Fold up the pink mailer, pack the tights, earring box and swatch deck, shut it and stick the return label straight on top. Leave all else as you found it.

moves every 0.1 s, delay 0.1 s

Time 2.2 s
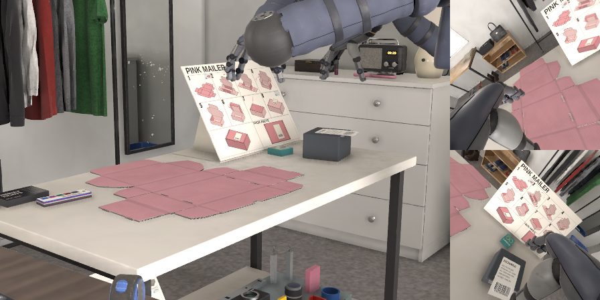C511 R588538706500600500415500553096t515488623i521606624m504606625r487607622l472604602e678530695 L525530623500600500585500447096t515512623i521394624m504394625r487393622l472396602e526506534

hold
B502500506
B507500521
L499500499 B512500538
R496501499 B514501546
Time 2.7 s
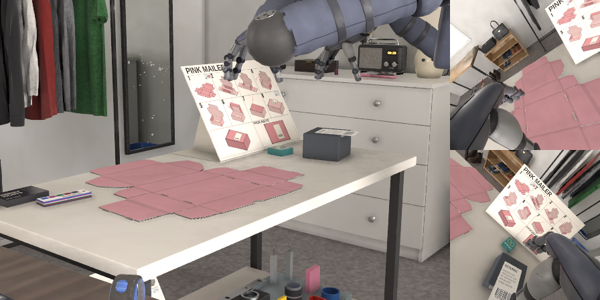C511 R582537705500600500413500549096t515488623i521606624m504606625r487607622l472604602e674530697 L522529619500600500587500451096t515512623i521394624m504394625r487393622l472396602e526506532

B513501541
B508500525
R503498500 L503499500
R506498502 L505498502
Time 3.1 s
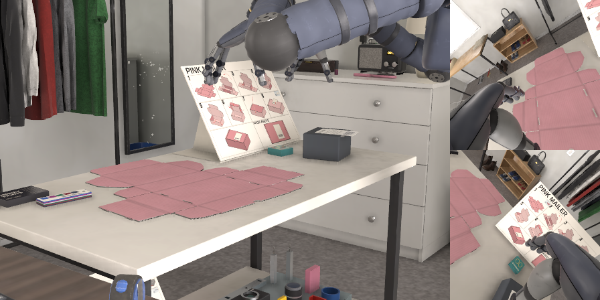C511 R563538699501600500409501541096t515488623i521606624m504606625r487607622l472604602e655530701 L513530608501600500591500460096t515512623i521394624m504394625r487393622l472396602e528506521

R504499502
hold
hold
hold
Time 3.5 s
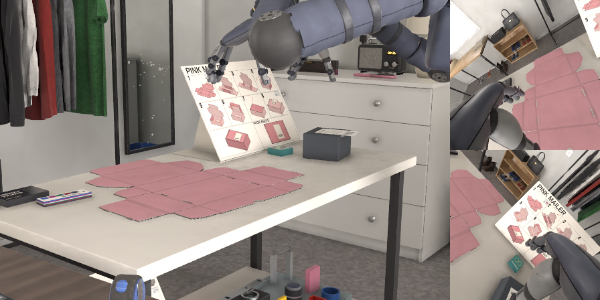C511 R565537700500600500409500541096t515488623i521606624m504606625r487607622l472604602e656530701 L514530608500600500591500459096t515512623i521394624m504394625r487393622l472396602e528506521

hold
hold
R501502500 L501502500
R499509500e500509500 L499509500e500509500
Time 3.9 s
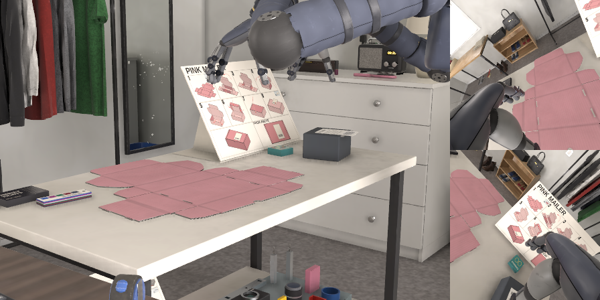C511 R565538700500600500409500541096t515488623i521606624m504606625r487607622l472604602e656530701 L514530608500600500591500459096t515512623i521394624m504394625r487393622l472396602e528506521

R499517500e499518500 L499518500e500518500
R500523500e500522500 L500523500e500522500
R500522500e501521500 L500522500e500522500
R501519500e499520501 L500518500e500520500
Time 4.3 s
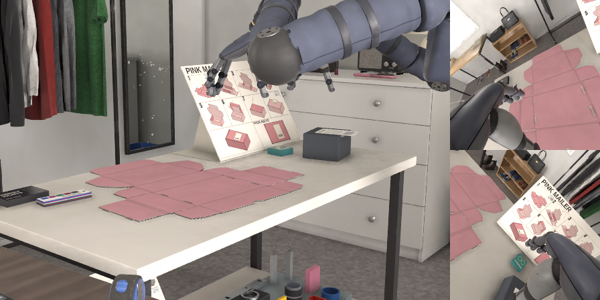C511 R565546700500600500409500541096t515488623i521606624m504606625r487607622l472604602e656536701 L514538608500600500591500459096t515512623i521394624m504394625r487393622l472396602e528512521

R501512500e498515501 L500511500e499514501
R500504500e499506501 L500504500
hold
hold
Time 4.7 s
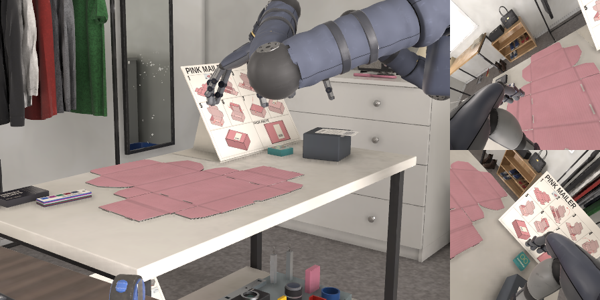C511 R565550700500600500409500541096t515488623i521606624m504606625r487607622l472604602e656542701 L514542608500600500591500460096t515512623i521394624m504394625r487393622l472396602e527518521

hold
hold
Rm500499500
Ri498500500m500488501r500494501l500499500
Ri496500500m500457488r500467498l502482507
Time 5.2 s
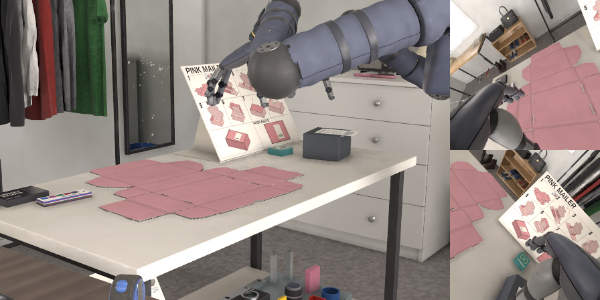C511 R565550700500600500409500541096t515488623i521606624m504606625r487607622l472604602e656542701 L514542608500600500591500459096t515512623i521394624m504394625r487393622l472396602e528518521

Ri495500500m501442464r502438474l505451500
Rm502456455r502445453l507438474
Ri498500500m502480466r503470452l505457455
Rr501493472l503484459
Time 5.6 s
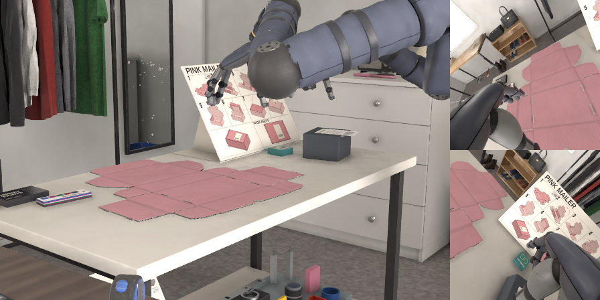C511 R565550700500600500409500541072t515488623i516604624m505546586r490542587l478544591e656542701 L514542608500600500591500460096t515512623i521394624m504394625r487393622l472396602e528518521

Rm501498493r500499491l501499482
Rm500500495r500500498l501500497
Rr500500498l500500498
Rl500500498 Li498500500m500512501r500507501l500501501
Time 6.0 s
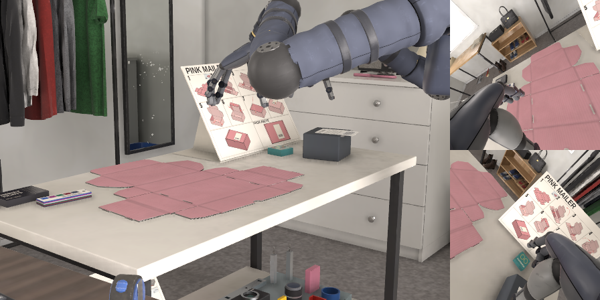C511 R565550700500600500409500541072t515488623i515605624m506543575r490540570l479538563e656542701 L514542608500600500591500460096t515512623i521394624m504394625r487393622l472396602e528518521

Rr500500498 Li496500500m500543488r500533498l502518507
Rr500500498l500500499 Li495500500m501558464r502561474l505549500
Lm502544455r502555453l507562474
Rl500501499 Li498500500m502520466r504530452l505543454
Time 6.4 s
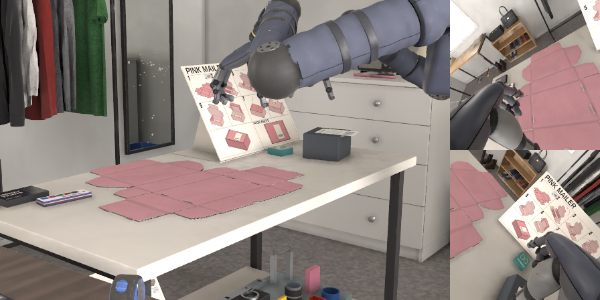C511 R565550700500600500409500541072t515488623i515606624m506544574r490540567l478539561e656542701 L514542608500600500591500460076t515512623i517395624m505447602r486444608l473432608e528518521

Rr500501499 Lm501505485r502505472
Lm500502493r500501488l501500480
Lm500500495r500500495
R496503491t500507502i500493502 L498503501500503500500t500493501i500507501l501500496
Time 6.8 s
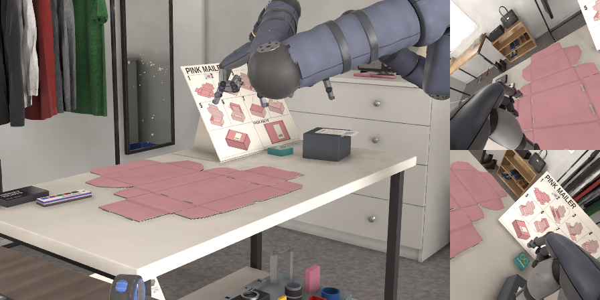C511 R565550700500600500409500541072t515488623i515606624m506544574r490540566l478539560e656542701 L514542608500600500591500460072t515512623i515395624m506457577r490460568l479461562e528518521

R489509472501501502500t500512501i500489501 L494508503500511500500t500488501i500511501l500500498
R482514457501501503500t500511501i500489501 L490513505500517500500t500487501i500512501
R480516452502501503500t500510499i500488495 L488514505500518500500t500495501i500505501r500500499
R480516452502501502500t500509495i500488488 L488514506500518500500t500484501i500517501m500500498r500500498l500500498
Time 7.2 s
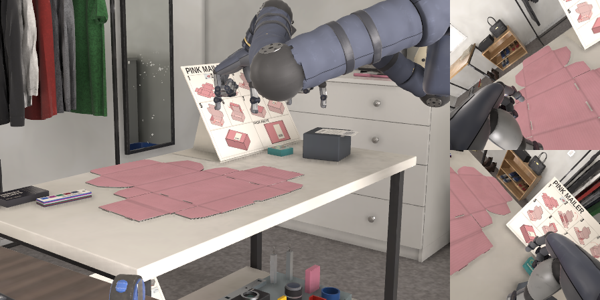C511 R561553690498600501409498541055t515499625i516595625m506544574r490540566l478539560e651546698 L512545610500600499585500447055t515501624i516405625m506456574r490460566l479461560e528519518

R481516453501501503500t500511488i501487483 L489514507500518500500t500497500i500503500m500501500r500500499l501500500
R482516454501501503500t501511483i500495490 L490514507500518500500t500485500i500515500m500500498r500500499l500500499
R481516453501501503500t500506490i500497494 L490514506501519500500t500504499i500494499m500500501r500500501l500500501
R480516452501502502500t500504493 L489514505501519500500
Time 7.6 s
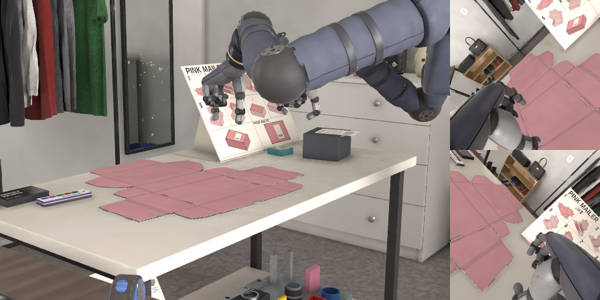C511 R551561667493600504410492543033t516513611i516579610m506544574r490540566l478539560e640555687 L506552613500600499565499424037t515489625i515419626m506457573r490460565l479461559e529519516

R481516452501502502500t499504500i500495498m500500499r500500499l501500499 L488514505500518500500
R481516453501501503500t500502498i500499499m500500499r501500500l501500500 L489514506500518500500
R481516454501501503500t500505498i501495498m500500499r500500499l500500499 L489513507500518500500
R481516454502501503500t501499499i500502500m500500501r500500501l500500501 L489513507500518500500
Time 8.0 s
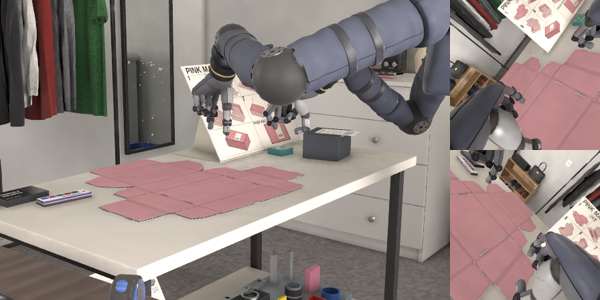C511 R544567649490599505411489545027t516517608i516576608m506544574r490540566l479539559e630561673 L502558615500600499544499410047t515495624i515411625m506456574r490460566l478461559e529520516

R481516453502501503500m500500501e482505469 L489514507500518500500e497498510
R481516453501501503500t500497500e482503469 L489514506500519500500
R481516454501501503500i500501500e483502467 L489513506500519500500
R481517454501501503500e484501466 L489514506500518500500
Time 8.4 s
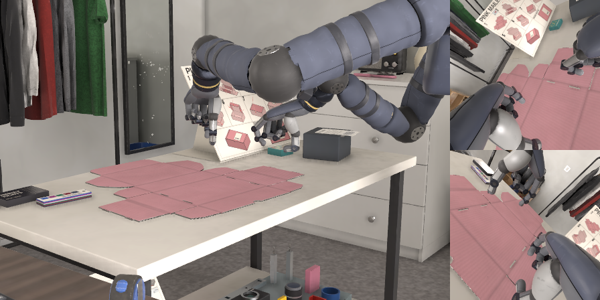C511 R535574628486599508413484546029t516517607i516577608m506544574r490540567l479539560e622564659 L497564618500600498518498402047t515495624i515410625m506456574r490460566l478461559e528519521

R482518454501501503500r500500499e483499467 L489514507500518501500
R484524460501501503500e482495481 L489514507500518501500
R489535473e483492499 L489513506500518500500
R495535487e491495505 L489515507500519500500
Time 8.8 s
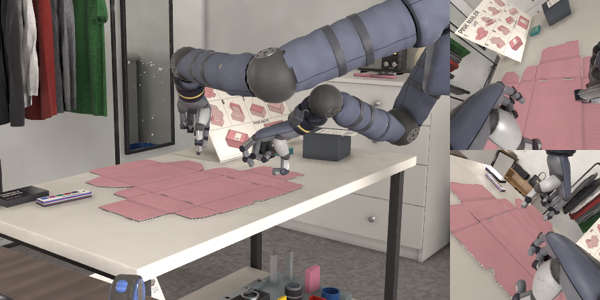C511 R526585608482598511414479547029t516516607i516578607m506544574r490540566l479539560e614563646 L492571621500600498487498401047t515495624i515410625m506456574r490460566l478461559e528521530

R499520497e498499503 L490518508500519500500
L492525506500516500500
L494538503500511501500
L496544501500506501500
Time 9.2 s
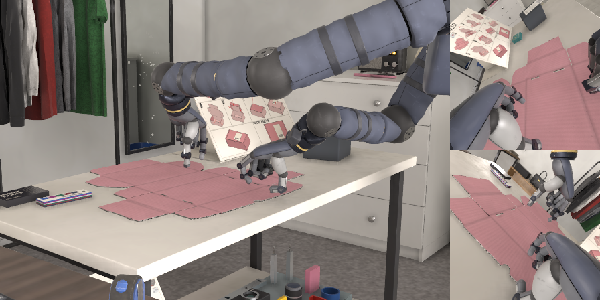C511 R526592606482598510414479548029t516516607i516578607m506544574r490540566l479539560e612562647 L487580624500600499463499407047t515495624i515410625m506456574r490460566l478461559e528521545

L498538500
R500500500 L499530500
L500524500
L500520499i499500500
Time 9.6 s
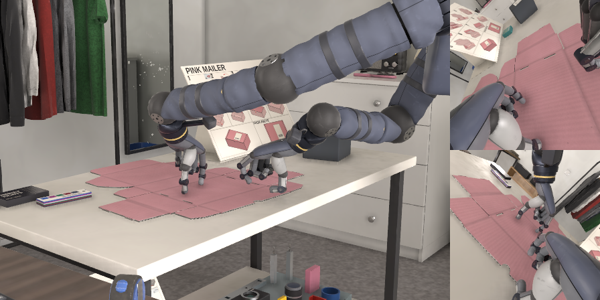C511 R526592606482598510414479547029t516516607i516578607m506544574r490540566l479539560e612562647 L487594624500600500459500409046t515495624i516412625m506456574r490460566l478461559e532525556

L500521498
L499521497497500500500i499497500
hold
Li498495501
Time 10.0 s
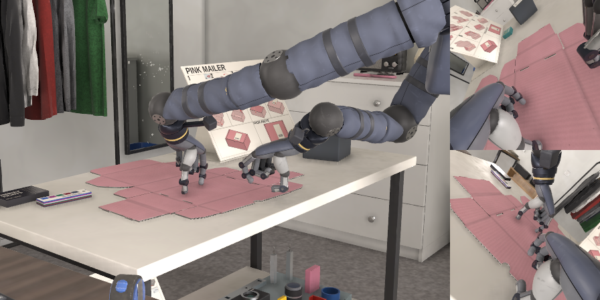C511 R527592605482598510414479547029t516516607i516578607m506544574r490540566l479539560e612562647 L487594625499600501459500409047t516497624i516413625m506456574r490460566l478461559e533524560

Lt499497501
Li498495501
R495502502 Li498494500
R493503503 Lt499497500
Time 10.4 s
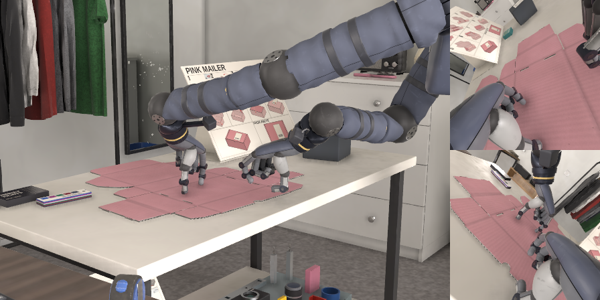C511 R527592605482598510414479547029t516516607i516578607m506544574r490540566l479539560e612562647 L487594625500600501459501409047t515496625i516413626m506456574r490460566l478461559e533524560

Li497493500
hold
Li497493499
Lt500496500i499498499
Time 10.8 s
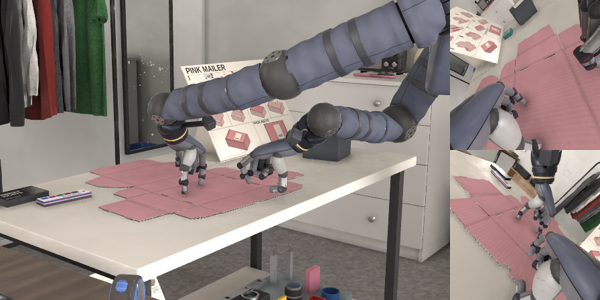C511 R526592605482598510414479547029t516516607i516578607m506544574r490540566l479539560e611562647 L487594624500600501459501409046t515495624i515412626m506456574r490460566l478461559e533524560

Lt500489500i500507499m500500498r500500498l501500498
R497507502500500501500 Lt501480499i501517499m500500497r500500497
R498513501501500503500 Lt500485500i500513500m500500497l501500497
R497517502 Lt500489500i500508500m500500497r500500497
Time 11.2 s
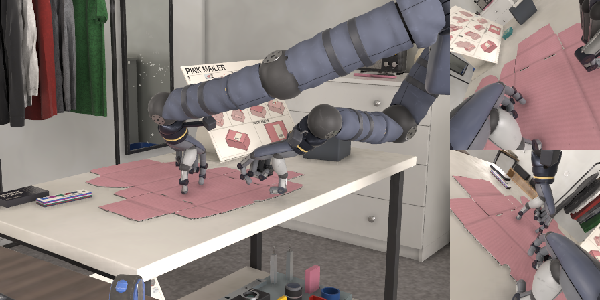C511 R526593606480597511415477547029t516516607i516578607m506544574r490540566l479539560e612562647 L487594625500600501459500409045t515495624i516414625m506456572r490460564l479461558e533524560

R496517503 Lt500494501i499504501m500500497r500500497l501500498
R495512503 Lt500496501i499502501m500500497r500500497l500500498
R494506504 Lt500498501i499500501m500500497l500500498
R490506509 Lt500499500i499499500r500499499l500499499
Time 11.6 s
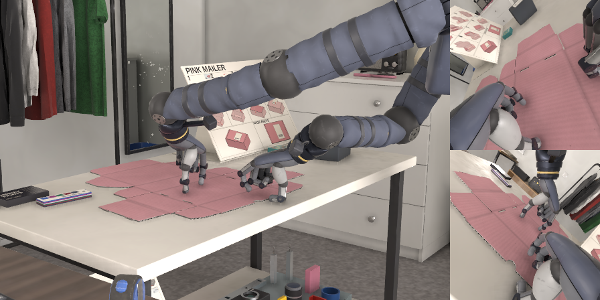C511 R525597606479597511415476547029t515517607i516578607m506544574r490540566l479539560e613563647 L487594625499600501459500409042t515493625i516415626m506456568r490460561l479461555e533524561

R486506513 Lm500500501r500499500l500499500
R488506511501500500500 Lt500501500i499498500m500500502r500499501l500500502
Lm500500503r500500502
R492505507502501501500t500503499 Li500498500m500500503r500500503l500501502
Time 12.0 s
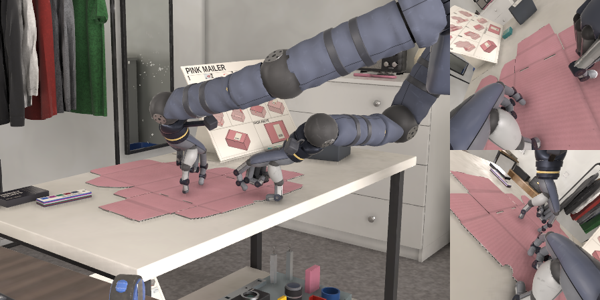C511 R523597608479597511415476547032t516514607i516578607m506544574r490540566l479539560e612562648 L487594625499600501459500409042t514493624i515414625m506456569r490459561l479460555e533524561

R493503507502501503500 Ll500500502
R493501506503501504500t500504499 Lm500500502
R493500506503500505500t499505498 Li500497501r500500501
R493499506503500506500t499506498 Lm500500501
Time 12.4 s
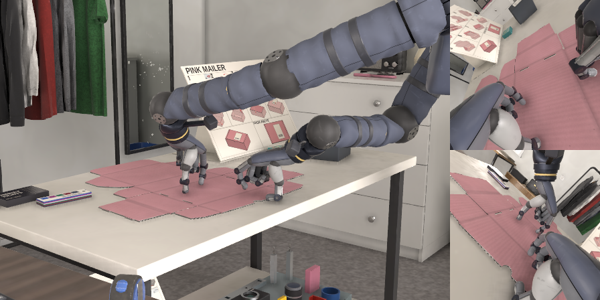C511 R523596608475596514416472547032t517513608i516578607m506544574r490540566l479539560e612562648 L487594625499600500459500409043t515493624i516415625m506456572r490459563l478460558e533524561

R493497506504500506500t498506497e499498505 L499521495
R494497505504501505500t498506497 Lm500500501r500500501l501500501
R493496505503501506500 Li500498500
R493495505503500505500t498505497 Lt501502500
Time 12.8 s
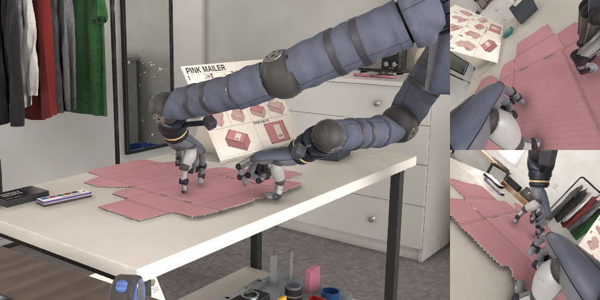C511 R523595608468593518419463545030t517516607i516578607m506544574r490540566l479539560e613562649 L487594625499600501459500409043t514493624i515413625m506456573r490459564l479460558e533524561

R492494506503500504500
R492494507502501504500t498505498
R491493507502501504500
R490493507502500503500
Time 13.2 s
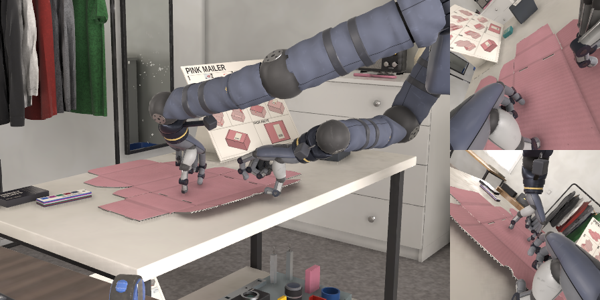C511 R523591609462590521421457544029t517517607i516578607m506544574r490540566l479539560e614562649 L487594625498600500459500409043t514492624i514413625m506456573r491459565l479460559e533524561

R489492508t498504498
R489492510t498504498
R488492511
R485491513
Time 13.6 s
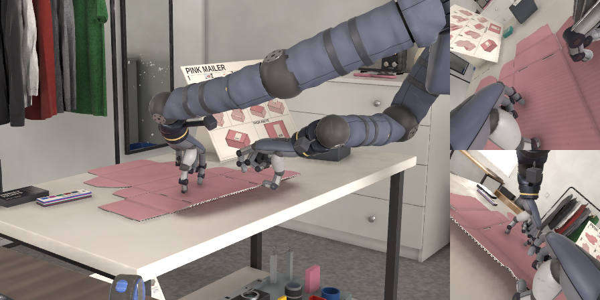C511 R522587609460589521422455543028t516517606i516578607m506544574r490540566l479539560e613562650 L487594625498600501459500409043t514492624i514413625m506456573r491459565l479460559e533524561

R483491516
R482493518
R481495518t500501499e491493510
R481498519
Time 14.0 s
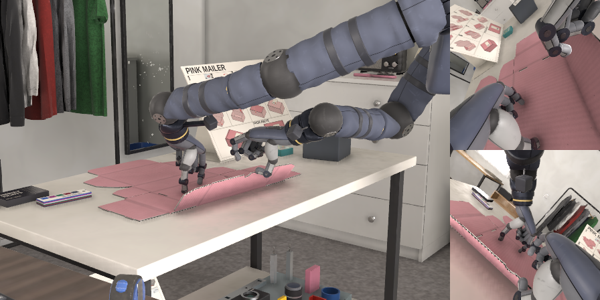C511 R518582613460589521422455543026t515520605i516578607m506544574r490540566l479539560e611560652 L487594625498600501459500409043t513492624i513413625m506456573r491459565l479460559e533524561

R481501519t500498501
R481507521500501498500t500497501
R481514523499501497500t501496502
R485519527499500497500t501494502
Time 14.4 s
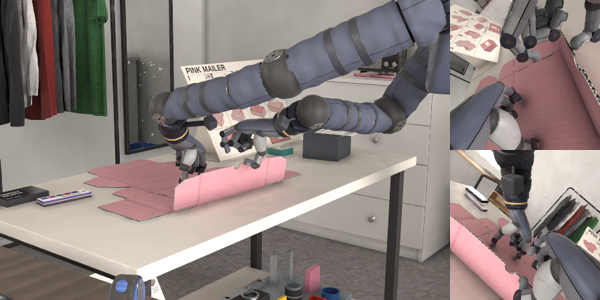C511 R512578618460589521422455544024t515522605i516578607m506544574r490540566l479539560e607558655 L487594625498600501459500409043t514492624i514413625m506456573r491459565l479460559e533523561

R490522531t500490503
R491517532t499494501
R493515531e505497518
R495512522
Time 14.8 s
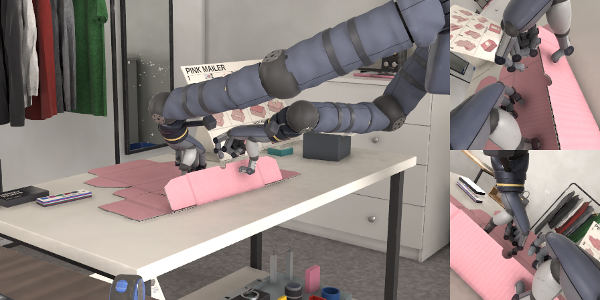C511 R509585630462590520421457544031t517514607i516578607m506544574r490540566l479539560e608557660 L486594625499600501459500409043t514493624i514413625m506456573r491459565l479460559e533524561

R496507511500500499500
R497501494498500496500t498501499
R498496479496500492500
R499496470494500489500t499501499
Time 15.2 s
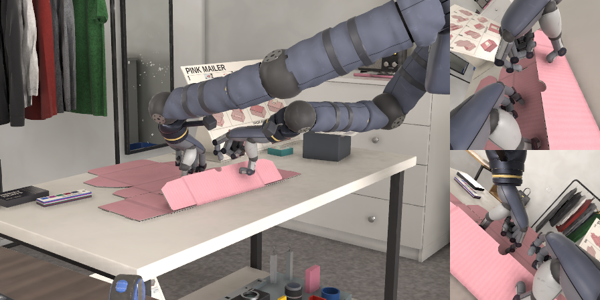C511 R508586632465592519420460545031t516514607i516578607m506544574r490540566l479539560e609556663 L486594625499600500459500409043t514493624i514413625m506456573r491459565l479460559e533523561

R501499469493500487500t500501499
R508503471493500487500
R516506474494500488500
R513506484496500492500t501500500e500502493
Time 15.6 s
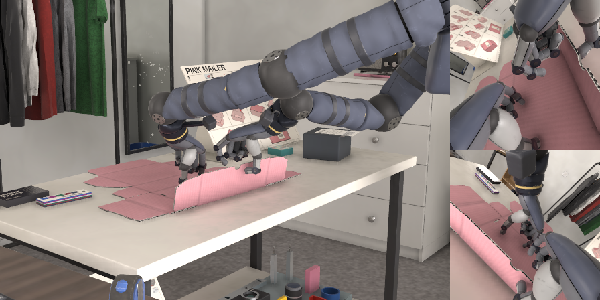C511 R513585617483598509414481548029t515516607i516578607m506544574r490540566l479539560e604556653 L486594625499600500459500409043t514493624i514413625m506456573r491459565l479460559e533523561

R504504495t501500500
hold
hold
R497502501
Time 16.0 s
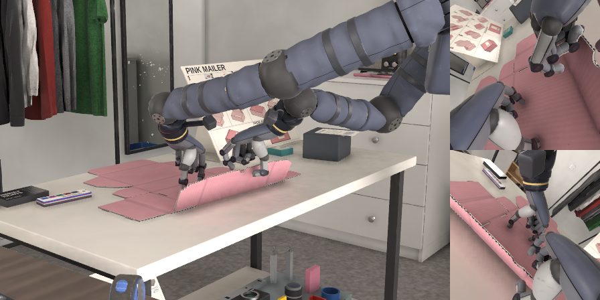C511 R516586614487599507414485548029t516516607i516578607m506544574r490540566l479539560e604556652 L486594625499600500459500409043t514493624i514413625m506456573r491459565l479460559e533524561

hold
hold
R497503500
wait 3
R498482501t501503500i500499500 L501499495t501494500i501505501
R499463503t500505499i500495499m500500499r500500499l500500499e485487511 L501477494t502482499i502516500m500500499r500500499l500500499
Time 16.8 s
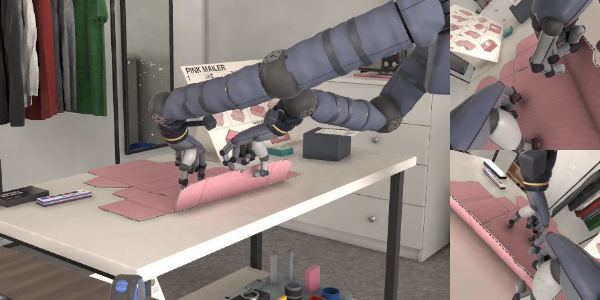C511 R516586614487599507414485548029t516516607i516578607m506544574r490540566l479539560e604556651 L486594625499600500459500409043t514493624i514413625m506456573r491459565l479460559e533524561

R509466510499502498500t500505499i500495500m500500499r500500501e489487520 L500455497t502469495i503530496m500500497r499500497l500500498
R524481519498504497500t500504500i500495501m500500499r500500501 L501446498500499500500t502465492i503533492l500500497e487481475
R532501524498504496500i501496501m500500501 L505453493500495500500t499506501i499499501m500500503r500500502l500501502
R529518525498504496500m500500501 L508465486501489500500t498513504i498490504m500500504
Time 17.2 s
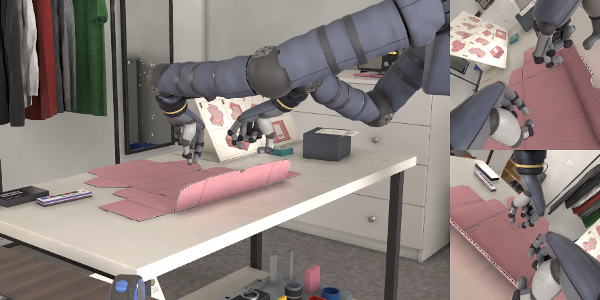C511 R520574618490599506415488551022t516521606i517573608m506544574r490540566l478539559e602553658 L486579623499600498460498408001t517464621i517441622m506456570r490459562l479460557e528521548

R518533516499503497500i500498500 L508484479502485499500t499514504i498487504m500500502r500500502l500501502
R506537505i500498499 L509497475502483499500m500500501r500500501l500500501
R501526499t501506498i501493497m500500498r500500498l501500499 L510502474502482500500
R500510500t501502500i500500499m500500499r500500499l501500500 L511502475503481500500
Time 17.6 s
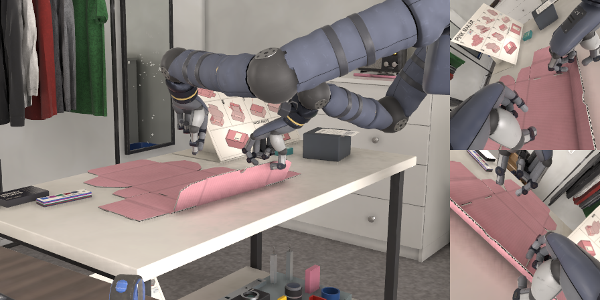C511 R529585625494600504416493554019t516523607i517569608m506544574r490540567l478539559e612558663 L490570616499600500479500402017t515476624i515431625m506456574r490460565l479461559e528521529

Ri500502501m500500501 L512503476503481499500
Rt500498501m500500501r500500501 L512503476502482499500
L511503475502482500500
L511503475502482500500
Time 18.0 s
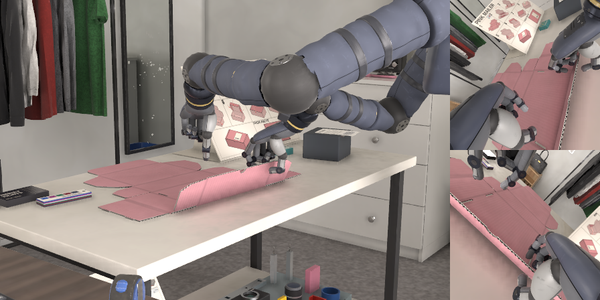C511 R529588625494600504416493554017t517525607i517569608m506544574r490540566l479539559e612559662 L496571604498600504511504401017t515476624i515431625m506457574r490460566l479461560e533523510

L511506475502482499500
L510510477502483499500e514497472
L506523486501489500500
L502535495
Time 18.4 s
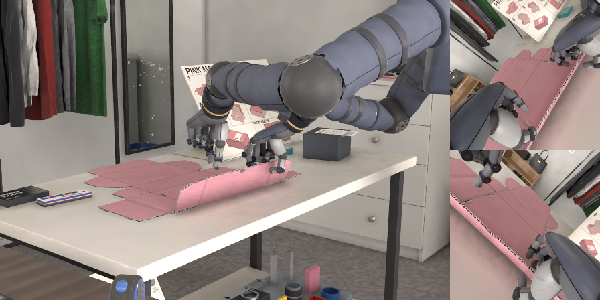C511 R529588625494600504416493554017t517524607i517569608m506544574r490540566l479539559e612559662 L500573595498600506533507406017t515476624i515431625m506457574r490460566l479461560e539522496

L501528500500499500500
hold
L500501500500500500500
Rt500503500i500497500 Lt500497500i500503500
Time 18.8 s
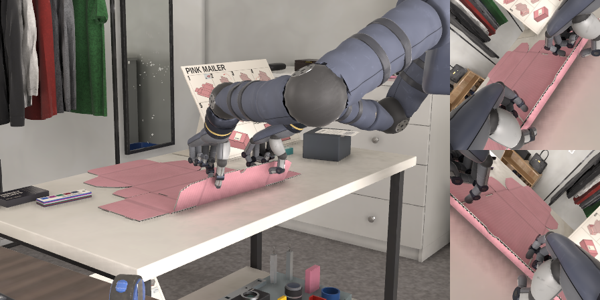C511 R529588625494600504416493554017t517524607i517569608m506544574r490540566l479539559e612559662 L500583593497600507537507407017t515476624i515431625m506457574r490460566l479461560e541525495

Rt500505500i500495500 Lt500496500i500504500
Ri500495500 L500500500t500496500i500504500
Ri501495500 Lt500496500i500505500
Ri501495500 Li500505500
